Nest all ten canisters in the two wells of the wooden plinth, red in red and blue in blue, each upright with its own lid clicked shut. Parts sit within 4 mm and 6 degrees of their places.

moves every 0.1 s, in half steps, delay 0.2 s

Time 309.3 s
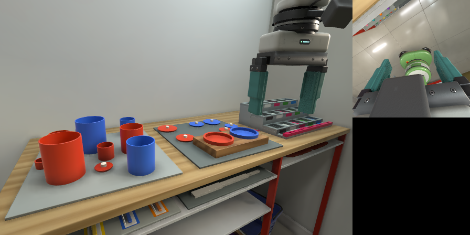C515 R548520332500600500599500516094e627486309

hold
B501500500
B504500501
R500500500 B509500503
B513500505
B517500506
B521499507
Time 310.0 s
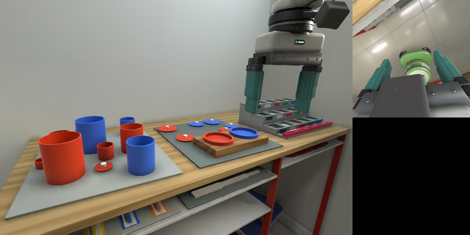C515 R546520336500600500599500517094e625486313

B525499509
B529500510
B532500510
B534500511
B536500513
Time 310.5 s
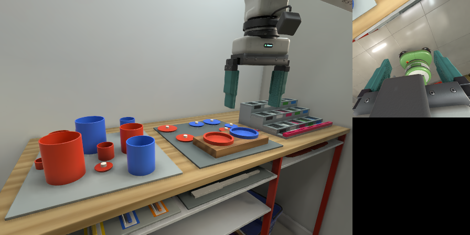C515 R538520349500600500598500520094e618486329

B538500513
B540499513
B541499514
B541500515
B541500514
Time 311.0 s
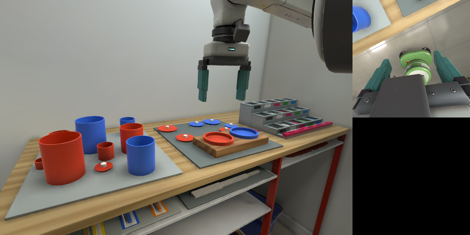C515 R525520369500600500597500525094e606486353

B541500514
B540500514
B539499513
B537499512
B534500512
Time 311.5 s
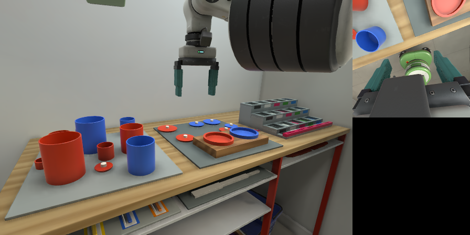C515 R511520388500600500595500530094e593486377

B532500511
B529500510
B525499509
B522499507
B518500506
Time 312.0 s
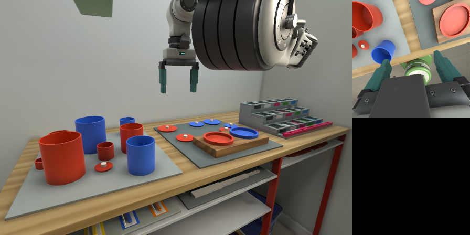C515 R499520403500600500594500534094e582486394

B514500505
B510500503
B505500501
hold
hold
